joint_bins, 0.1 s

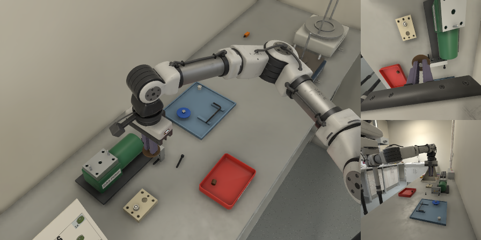R joints 35 94 -80 101 96 -99 -20, 728 130 155, 0 -1 -100, 100 -7 0, 10. Torso joints 608. Base. Camera 379 533 866, 36 -55 -75, -82 -57 3

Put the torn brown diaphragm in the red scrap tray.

141 131 128 144 133 131 131 1 128 128 128 128
